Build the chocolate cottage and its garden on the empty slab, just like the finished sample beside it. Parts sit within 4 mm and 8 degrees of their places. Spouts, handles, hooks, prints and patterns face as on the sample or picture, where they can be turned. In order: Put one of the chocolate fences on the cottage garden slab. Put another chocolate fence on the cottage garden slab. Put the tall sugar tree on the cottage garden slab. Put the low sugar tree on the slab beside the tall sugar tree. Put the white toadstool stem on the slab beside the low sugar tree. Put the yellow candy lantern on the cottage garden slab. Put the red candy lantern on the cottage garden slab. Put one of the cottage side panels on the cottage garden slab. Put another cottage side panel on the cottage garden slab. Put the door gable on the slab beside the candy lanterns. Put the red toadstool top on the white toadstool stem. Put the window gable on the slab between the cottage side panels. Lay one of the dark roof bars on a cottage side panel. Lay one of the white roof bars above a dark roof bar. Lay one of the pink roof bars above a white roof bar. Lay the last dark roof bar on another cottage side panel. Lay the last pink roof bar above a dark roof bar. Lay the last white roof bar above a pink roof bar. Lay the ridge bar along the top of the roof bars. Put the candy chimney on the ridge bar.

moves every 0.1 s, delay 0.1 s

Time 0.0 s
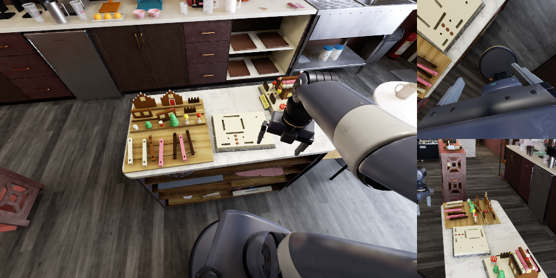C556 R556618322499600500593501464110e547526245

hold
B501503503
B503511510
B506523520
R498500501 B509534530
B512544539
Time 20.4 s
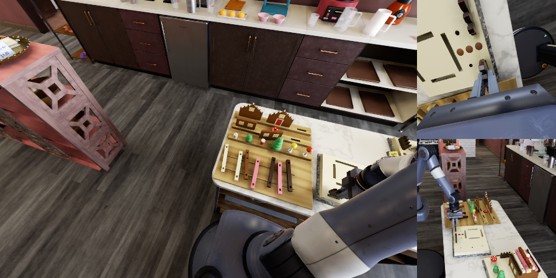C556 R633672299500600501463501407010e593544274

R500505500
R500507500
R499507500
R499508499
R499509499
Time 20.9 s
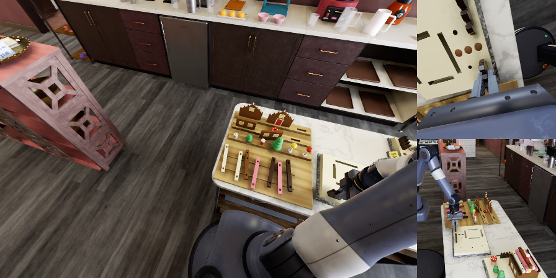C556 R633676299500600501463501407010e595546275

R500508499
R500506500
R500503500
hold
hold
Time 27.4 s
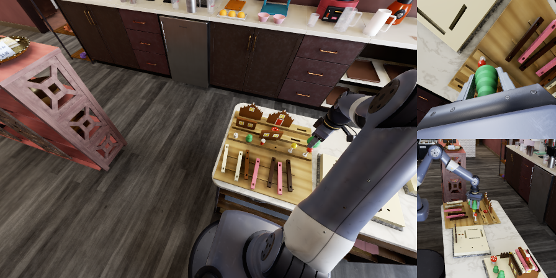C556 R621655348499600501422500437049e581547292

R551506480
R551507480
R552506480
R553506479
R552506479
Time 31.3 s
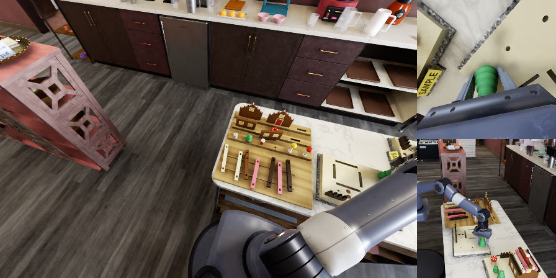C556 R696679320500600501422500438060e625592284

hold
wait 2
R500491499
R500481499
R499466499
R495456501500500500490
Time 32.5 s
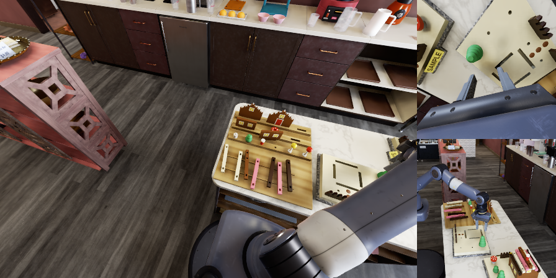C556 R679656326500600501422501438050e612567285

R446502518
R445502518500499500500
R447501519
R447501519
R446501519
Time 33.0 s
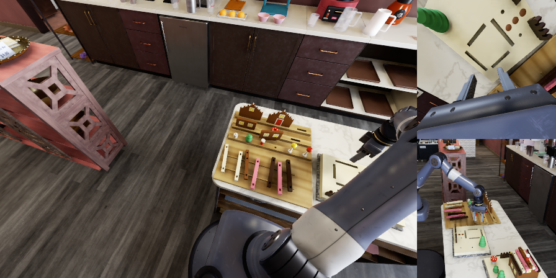C556 R651657337501600501422501437050e596554289

R447502518
R447502518500500501500
R447502519
R448501519
R447501519
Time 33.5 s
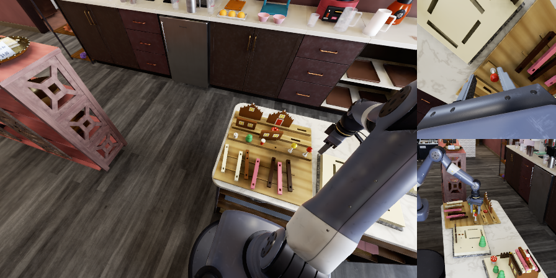C556 R622659347500600500422500437050e582549293

R447502518
R448502518
R448501518
R447501519
R447502519
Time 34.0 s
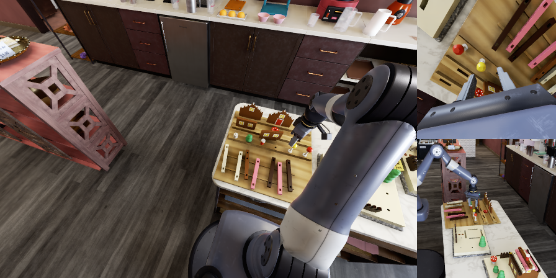C556 R593660358500600500422500438050e569546298

R448503519
R448503519
R448503518
R449505518
R455508516
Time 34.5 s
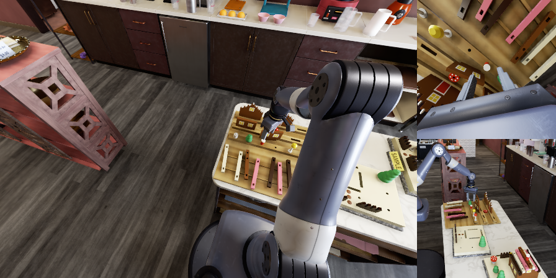C556 R564662369500600500422500438050e556549305

R462510513
R475509508
R488508504
R496504501
hold
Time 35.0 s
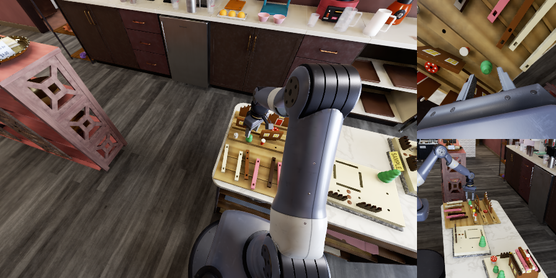C556 R552667373500600500422500438050e550553309

R501500499
hold
hold
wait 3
R502499498
hold
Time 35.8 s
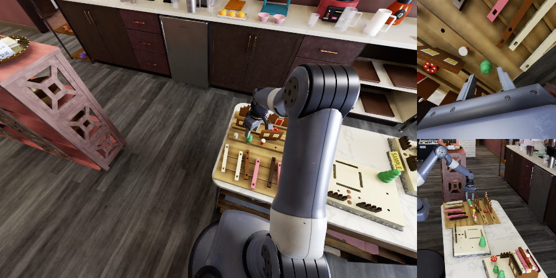C556 R553667373499600500422500437050e550553309

hold
hold
R500507498
R500516498
R501524499500499500500
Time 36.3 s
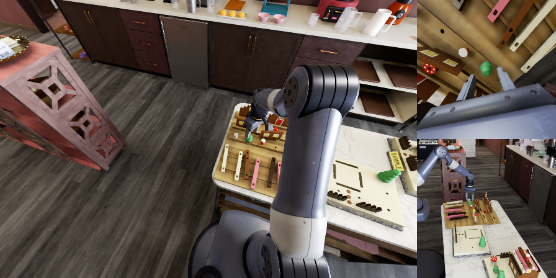C556 R553670373499600500422500437050e550554311

R501527499
R500520499
R500511499501500500480
R500504498
R501502498
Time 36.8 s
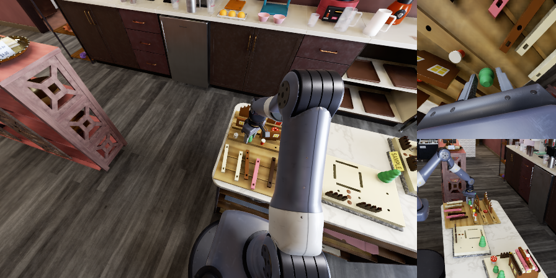C556 R553680373500600501423500437035e550559315

hold
hold
R501491499
R501480499500500500496
R505467497
R512460493
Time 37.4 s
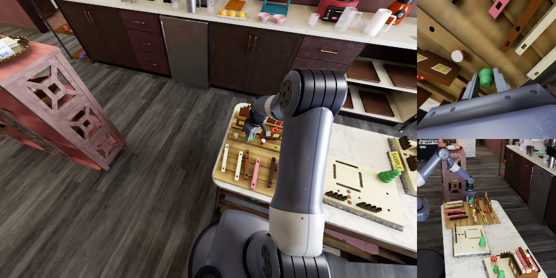C556 R553674372500600501423500437033e551555311

R526463486
R539470480
R546482476
R549491475
R550497474
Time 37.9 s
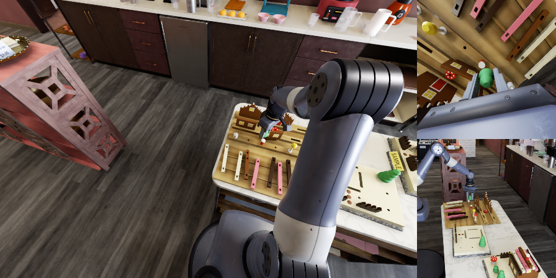C556 R571659363499600501423500437033e560545299

R550500473
R550502474
R550502474
R550502474
R550502474
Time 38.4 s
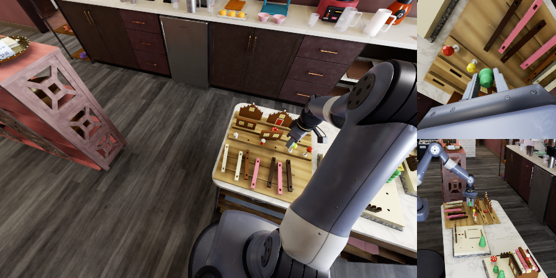C556 R599660350499600501423500437033e573544293

R550502474
R549502474
R551503474
R549503475
R549502475
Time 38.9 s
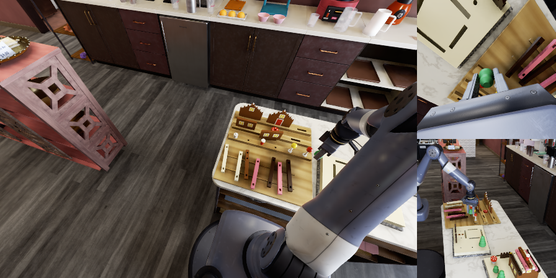C556 R626661336499600501423500437033e586547287

R550502474
R550502474
R549502475
R550502474
R550503475
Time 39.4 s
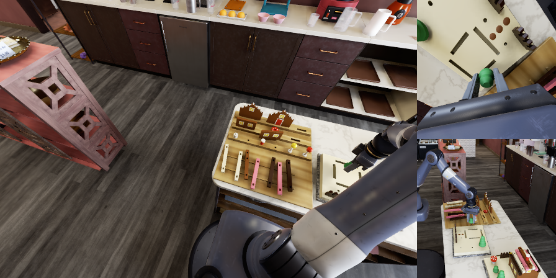C556 R654663322499600501423500437033e601554282

R550503475
R550504474
R549506475
R547508476
R539512480
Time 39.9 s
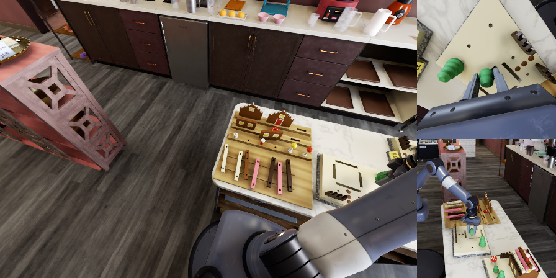C556 R681666309499600501423500437033e616567276

R529515485
R517513491
R506509496
R501504499
R499501500
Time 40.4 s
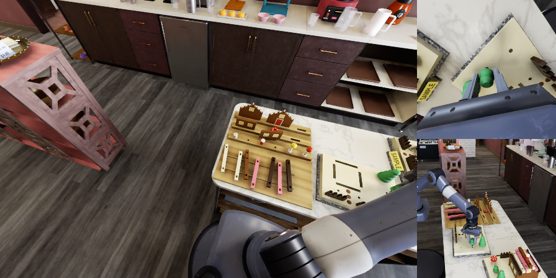C556 R692672303500600501423501437033e622576274

hold
hold
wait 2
R498499500
R498499501
hold
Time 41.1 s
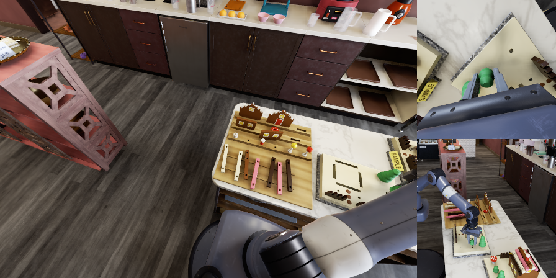C556 R692672303500600501423501437033e622575275

hold
hold
R499501499
R499504498
R499506498
R499506499
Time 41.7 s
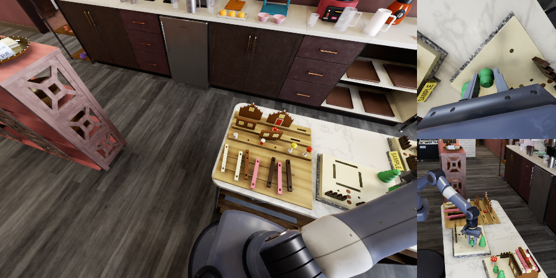C556 R692674303500600501423501437033e622576275

R499507499
R499508499
R499508500
R499506500
hold
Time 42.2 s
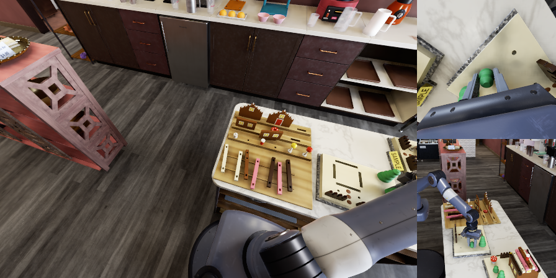C556 R692679303500600501423501437033e623579275

hold
R499500499500501500512
hold
hold
hold
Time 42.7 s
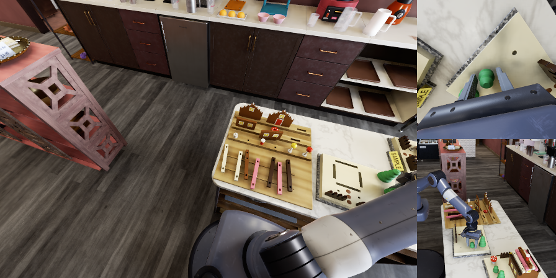C556 R692679303500600501422501437045e623579275

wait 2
R500491500
R498482501
R491471504
R481465509500500500495
R467470515
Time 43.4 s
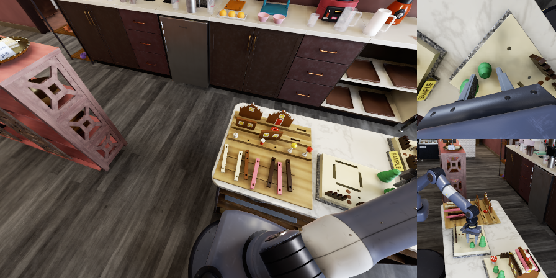C556 R688668305500600501422501437043e619571275

R455480520
R449489524
R449494524
R449497524
R449497523
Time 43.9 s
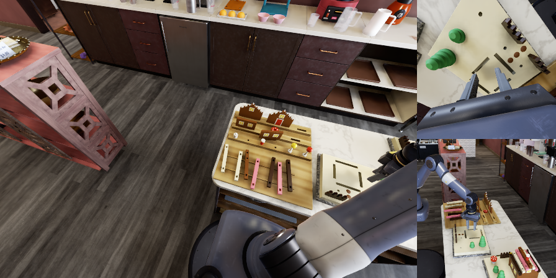C556 R662662317500600501422501437040e603555280

R449498523500499500500
R449498524
R449499524
R449498524
R449498524
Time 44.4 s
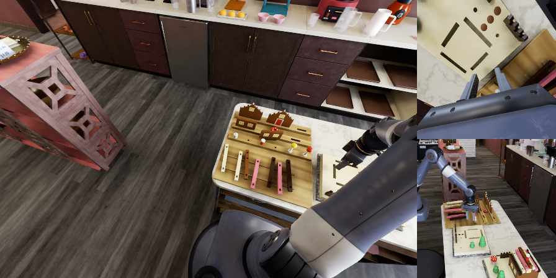C556 R635662330501600501423501437040e589547286

R449498524
R449499524500500501500
R449499524
R450499524
R450499523
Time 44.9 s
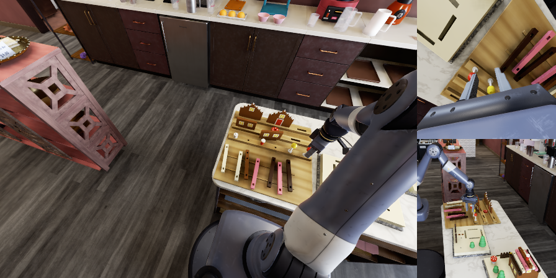C556 R607661344500600500422500437040e575544292

R449498524
R450498524
R449498524
R450499524
R451499524
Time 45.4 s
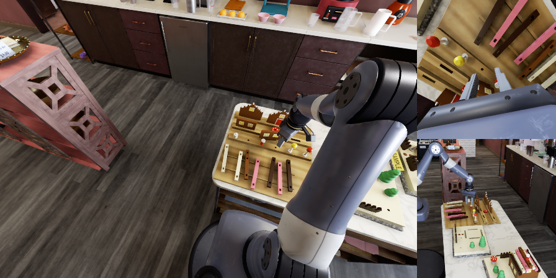C556 R579661357500600500422500437040e562544298

R449499524
R450499524
R450500524
R450503523
R452505523
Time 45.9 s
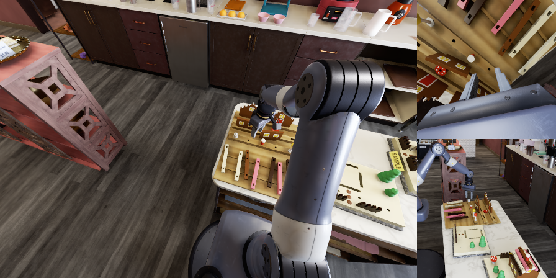C556 R552661371500600500422500437040e549549305

R457511521
R465516516
R479517509
R491514504
R499507501
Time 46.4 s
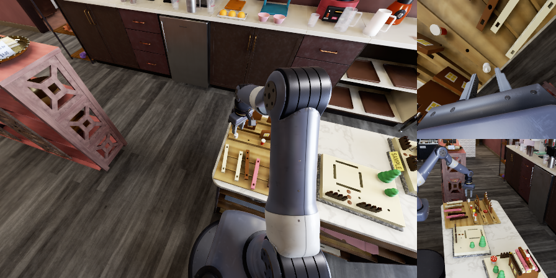C556 R536669378500600500422500437040e542557313

R500502499
hold
hold
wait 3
R502499498
R503499498
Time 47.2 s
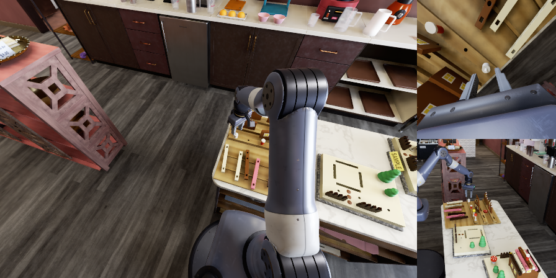C556 R536670378499600500423500437040e542557313

hold
hold
hold
R500506498
R500515498
R500523499
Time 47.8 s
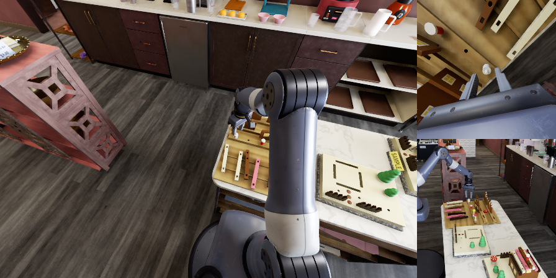C556 R536673378499600500423500437040e542559314

R501525499500499500478
R501517499
hold
R500500499
hold
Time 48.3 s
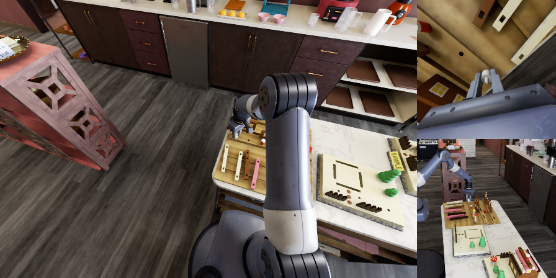C556 R536680378500600500423500436021e541563318

hold
R501499499500500500497
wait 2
R500490498
R502480497
R513475491
R526476483
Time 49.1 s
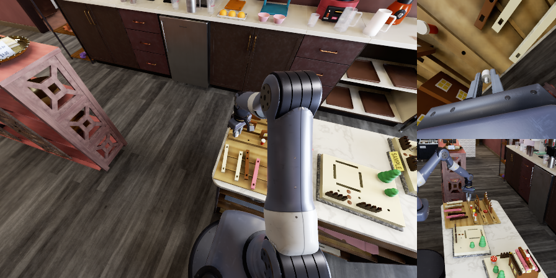C556 R539674377500600500423500436021e543558314

R537482476
R544490472
R548494469
R548496469
R547498469
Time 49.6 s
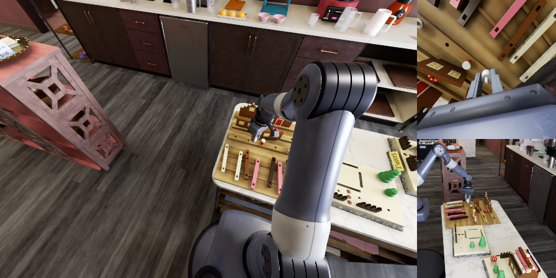C556 R562668362499600500423500436021e555548304

R547498469
R548498469
R547498470
R547498470
R547499469
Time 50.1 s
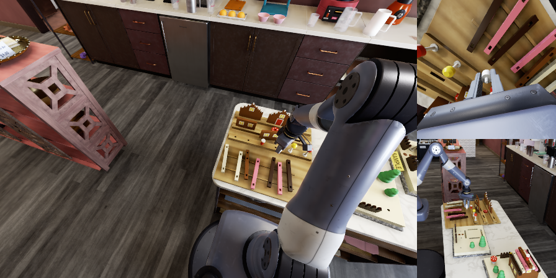C556 R588667346499600501423500436021e568544295

R547499469
R547498470
R547498470
R548498470
R548498470
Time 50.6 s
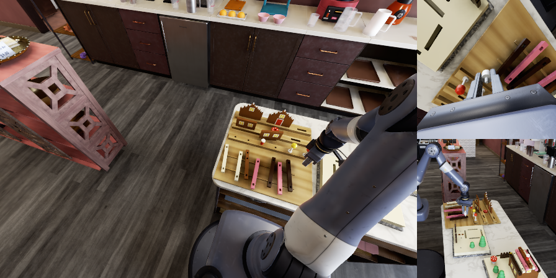C556 R614667330499600501423500436021e580544287

R547499470
R548499469
R548498470
R547499470
R546499470
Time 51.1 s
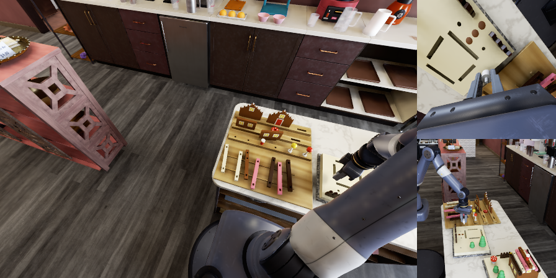C556 R640666313500600501423500436021e593546279

R546498470
R547498470
R547500470
R548501470
R546503471
